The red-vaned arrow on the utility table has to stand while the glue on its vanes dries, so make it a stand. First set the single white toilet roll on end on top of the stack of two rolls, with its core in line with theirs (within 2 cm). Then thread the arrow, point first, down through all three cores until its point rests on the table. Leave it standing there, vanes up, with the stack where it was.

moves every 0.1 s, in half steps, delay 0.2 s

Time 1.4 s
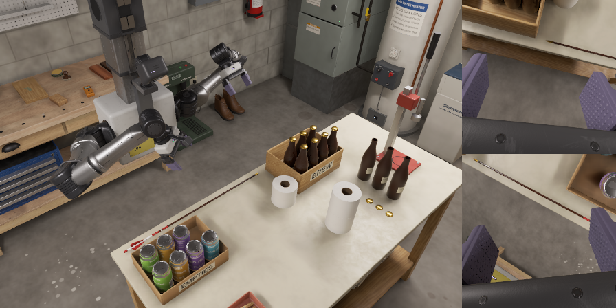C540 R457715498543589515473529408094e370714470 L511719619551573455429506429094e500732706

hold
R500494500 L500494500
R500482500e500482500 L500482500e500482500
R500464500e500464500 L500466500e499464502
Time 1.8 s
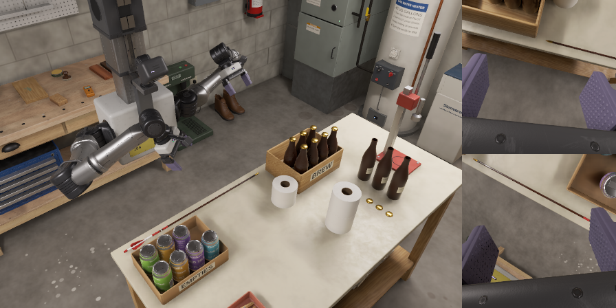C540 R457715498543589515473529408094e370714470 L511719619551573455429506429094e500732706

R500450500e500452500 L500450500e501452498
R500446500e502450501 L500446500e508452493
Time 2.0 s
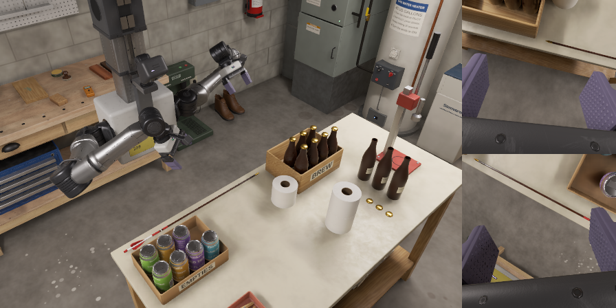C540 R457712498543589515473529408094e370713470 L511716619551573455429506429094e501730705

R500448500e502450501 L500446500e507452495
R500452500e500452500 L501452498e501452498
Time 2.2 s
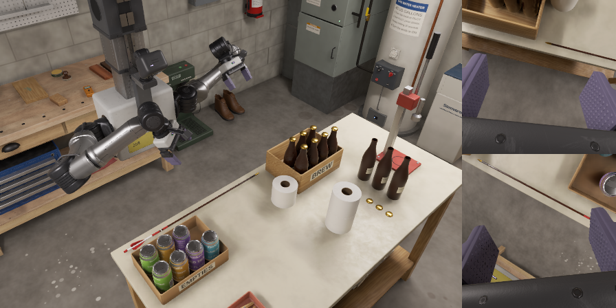C540 R457707498543589515473529408094e370708470 L511711619551573455429506429094e501725705

R500454500e500454500 L500456500e499454502
R500460500e498458499 L500462500e493456505
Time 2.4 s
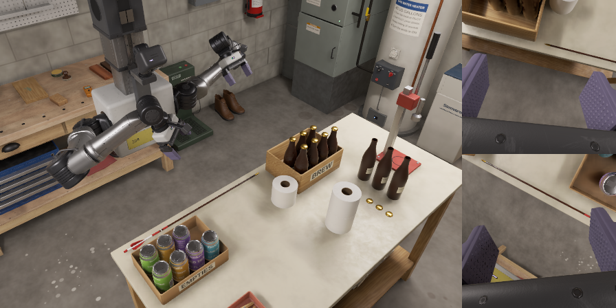C540 R457700498543589515473529408094e370700470 L511704619551573455429506429094e502718704

R500474500e497468496 L500474500e489466508
hold
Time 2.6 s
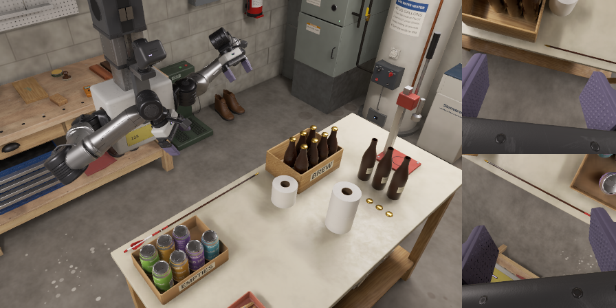C540 R457695498543589515473529408094e370695470 L511700619551573455429506429094e501713705

hold
hold
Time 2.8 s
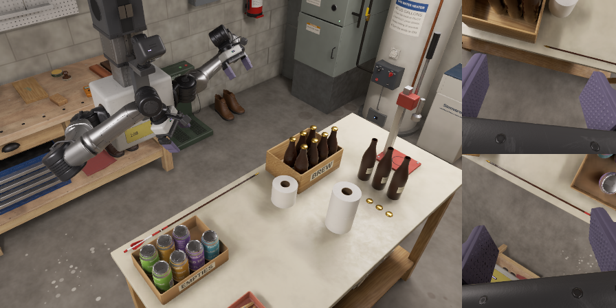C540 R457694498543589515473529408094e370694470 L511699619551573455429506429094e500712705

L500498500
hold
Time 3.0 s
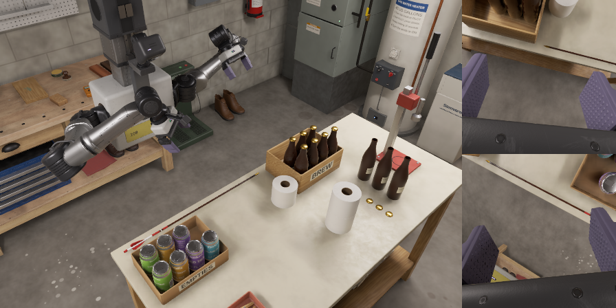C540 R457695498543589515473529408094e369694470 L511699619551573455429506429094e500711706

B500500497
B500500488
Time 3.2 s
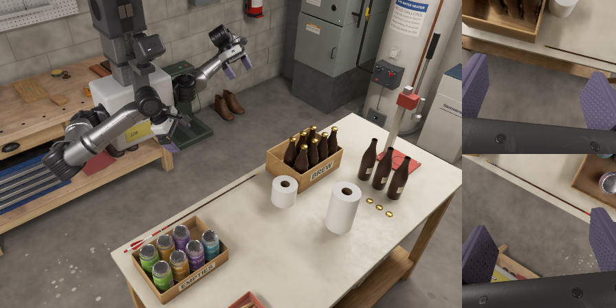C540 R457694498543589515473529408094e370694470 L511699619551573455429506429094e500711706

B500500474
B500500458
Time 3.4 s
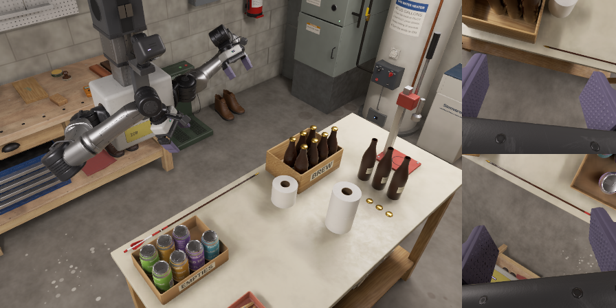C540 R457694498543589515472529408094e369694470 L511699618551573455429506430094e500711705

B500500445
B500500435
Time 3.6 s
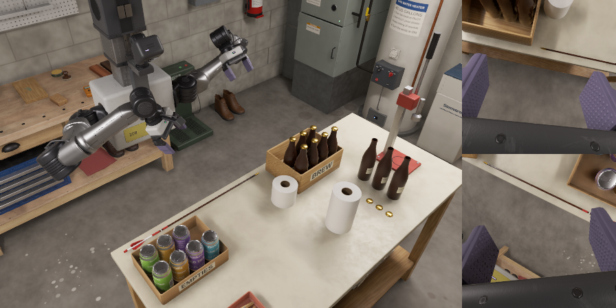C540 R452694495544589513468529410094e365694471 L511699613549573453426506433094e504711702

B500500428
B500500423
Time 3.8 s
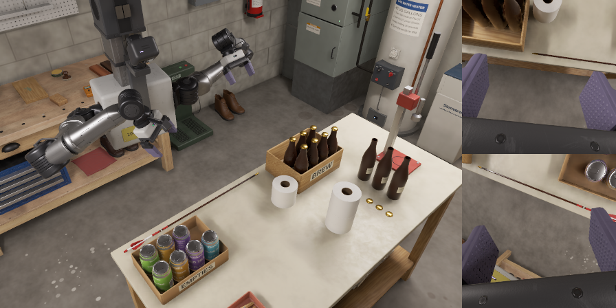C540 R443694491545589509461529413094e355694473 L512699603545573449421506439094e511711693

B500500423
B500500426
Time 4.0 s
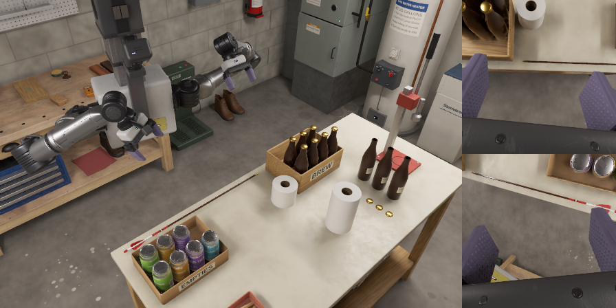C540 R431694486545589505452529417094e343694478 L511699591539573444415506448094e520711681

B500500431
B500500440
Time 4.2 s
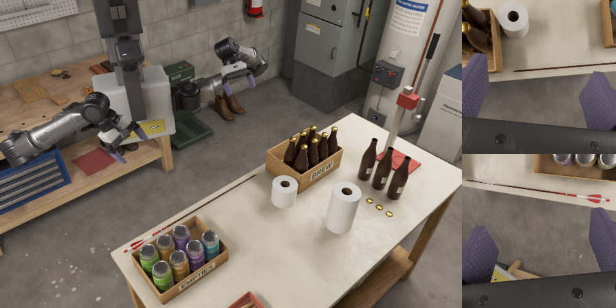C540 R418694483546589500443529423094e329694484 L510699578533573440410506458094e528711666

B500500452
B500500466
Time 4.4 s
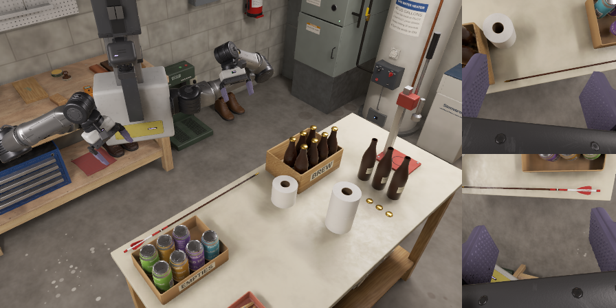C540 R406694481545589495436529429094e317694492 L507699567527573438406506467094e534711652

B500500481
hold
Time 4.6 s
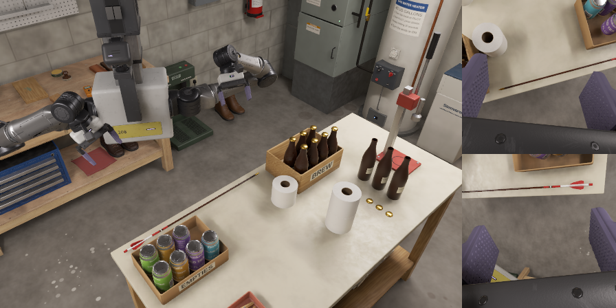C540 R398694480545589492431529433094e309694497 L504699559523573436404506473094e537711642

hold
hold
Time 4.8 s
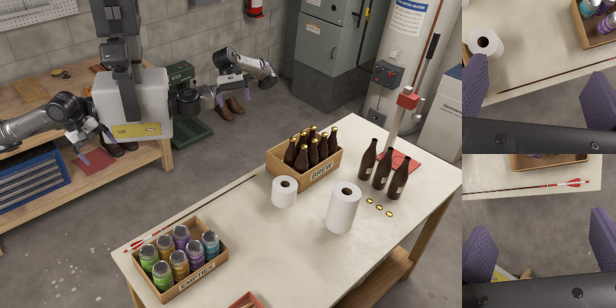C540 R396694480545589491430529435094e306694500 L503699557521573435403506475094e538711637

hold
hold
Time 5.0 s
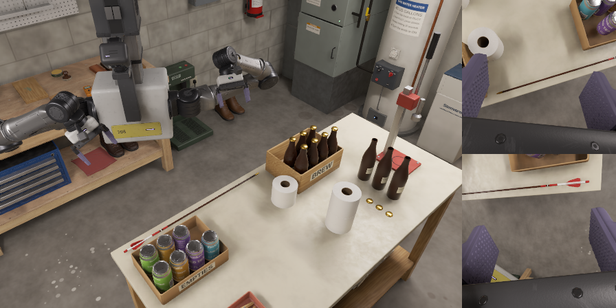C540 R396694480545589491430529435094e306694500 L503699557521573435403506475094e538711637

hold
L501500498
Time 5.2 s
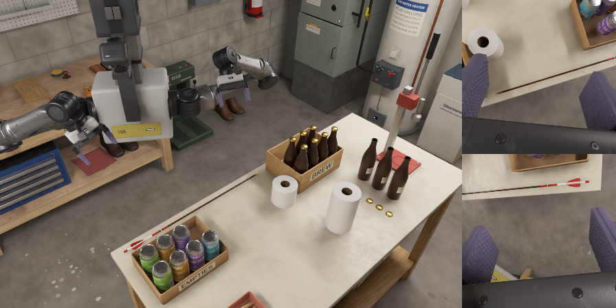C540 R396694480545589491430529435094e306694500 L503699557521573435403506475094e538711637

L501500494
L501500489501500498500
